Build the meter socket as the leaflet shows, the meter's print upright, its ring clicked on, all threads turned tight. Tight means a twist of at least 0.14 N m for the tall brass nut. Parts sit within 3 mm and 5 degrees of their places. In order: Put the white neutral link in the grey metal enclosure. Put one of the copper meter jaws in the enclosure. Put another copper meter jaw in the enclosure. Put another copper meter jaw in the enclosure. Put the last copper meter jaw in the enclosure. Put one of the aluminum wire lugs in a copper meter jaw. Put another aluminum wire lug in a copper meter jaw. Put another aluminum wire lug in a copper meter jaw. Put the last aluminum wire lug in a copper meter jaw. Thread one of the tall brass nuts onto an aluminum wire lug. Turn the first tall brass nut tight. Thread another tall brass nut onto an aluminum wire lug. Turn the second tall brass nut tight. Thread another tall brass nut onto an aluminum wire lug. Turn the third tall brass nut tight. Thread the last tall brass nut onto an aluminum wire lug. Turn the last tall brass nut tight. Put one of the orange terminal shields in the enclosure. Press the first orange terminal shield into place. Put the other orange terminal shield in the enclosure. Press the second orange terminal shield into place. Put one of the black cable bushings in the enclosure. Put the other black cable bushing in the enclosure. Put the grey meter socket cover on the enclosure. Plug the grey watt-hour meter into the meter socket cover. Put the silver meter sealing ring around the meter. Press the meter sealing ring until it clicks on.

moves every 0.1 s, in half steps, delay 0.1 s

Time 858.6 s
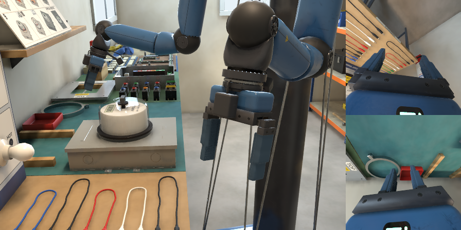C520 R416592572463592489528500404037e513546553 L524575377485597481565495424094e580543448

R467536595502492499500
R468538593500490500500
R474540584500490500500
R480540568502490499500
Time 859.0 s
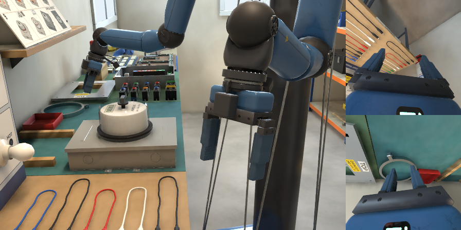C520 R408602596464592486537500407037e499542563 L524575377485597481565495424094e580543448

R486534545502490499500
R493526526502492499500
R498516512
R501508502
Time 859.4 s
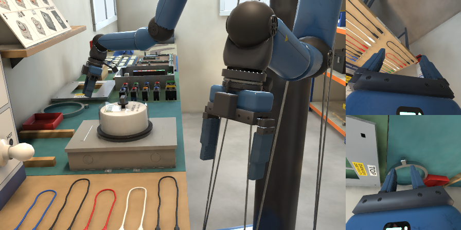C520 R405609605466593484543500410037e491537571 L524575377485597481565495424094e580543448

R501504497500500500500
hold
R500500500
hold
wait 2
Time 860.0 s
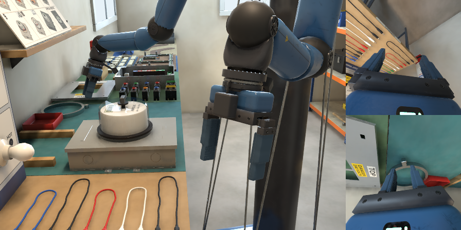C520 R405610605466593484543500410037e490536572 L524575377485597481565495424094e580543448

R499510496
R497522493
R500526494
R500526500
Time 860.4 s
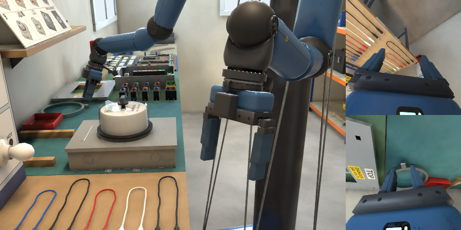C520 R405613604466593484543500410037e489536572 L524575377485597481565495424094e580543448

R500528500
R500528500
R500522500
R501516502
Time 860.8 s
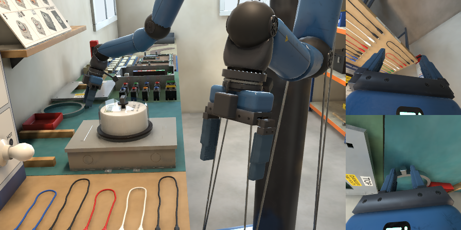C520 R405619604466593484543500410037e487535573 L524575377485597481565495424094e580543448

hold
R500502500
R502500499500500500462
hold
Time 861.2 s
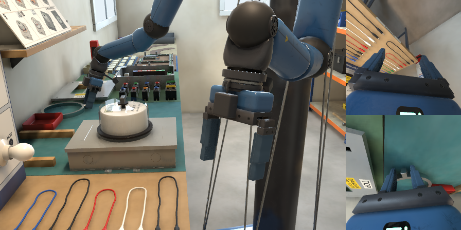C520 R405621604466593484543500410037e486534574 L524575377485597481565495424094e580543448

hold
hold
hold
hold
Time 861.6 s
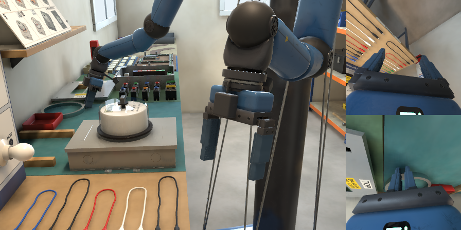C520 R405621604466593484543500410013e486534574 L524575377485597481565495424094e580543448

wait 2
R500480500
R500460500
R500446500
R501438497
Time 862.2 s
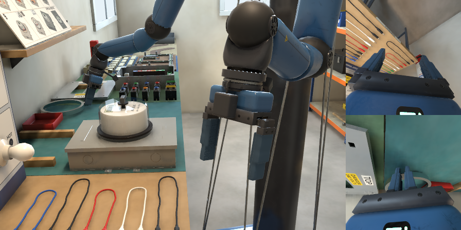C520 R405618604466593484543500410013e488535573 L524575377485597481565495424094e580543448

R503438486
R508446471500502500500
R514448449500504500500
R520448427500506500500
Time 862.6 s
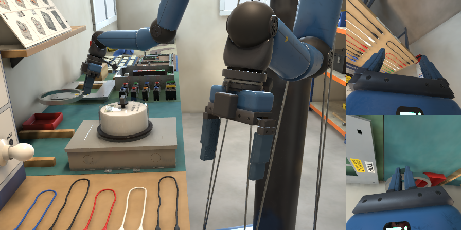C520 R406604601466593485542501409013e493538568 L524575377485597481565495424094e580543448

R526450414500506500500
R531454410498506501500
R534458409497508499500
R536462408499508498500
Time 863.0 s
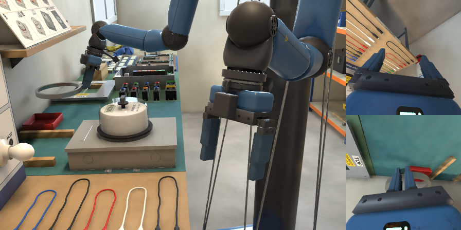C520 R411592583465593487538501407013e504544558 L524575377485597481565495424094e580543448

R539464409498508501500
R541466410498508501500
R544466411500506500500
R548468411500506500500
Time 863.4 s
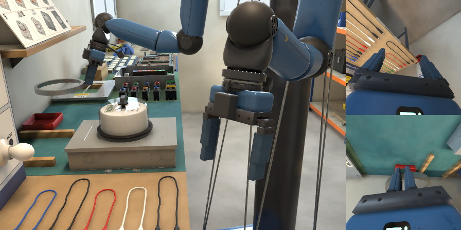C520 R420584563465593489531501405013e517546551 L524575377485597481565495424094e580543448

R552470414497508499500
R554472416497508499500
R557474417498508501500
R561476417498508501500
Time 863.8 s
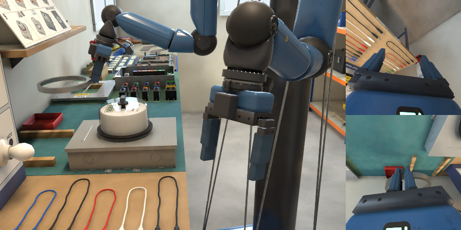C520 R431577544465593491525500403013e528546549 L524575377485597481565495424094e580543448

R565476420498508501500
R565476422500508500500
R569478425499508498500
R571480426497508499500
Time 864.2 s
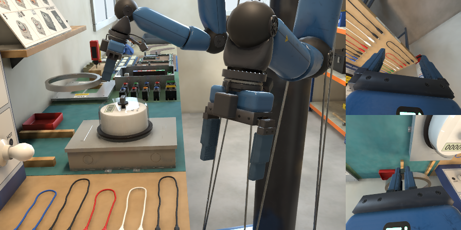C520 R444572528464593494519501402013e538546553 L524575377485597481565495424094e580543448

R574484427498508501500
R577486430500508500500
R580492431500508500500
R581496433497508499500
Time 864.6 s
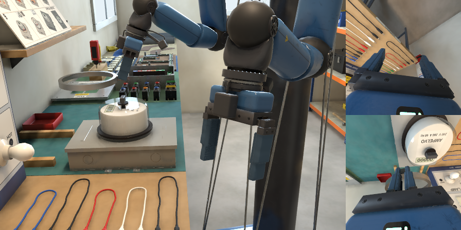C520 R460568512463593496512501401013e539545561 L524575377485597481565495424094e580543448

R582504437497508499500
R582514441500508500500
R570528450500508500500
R556538462499508498500
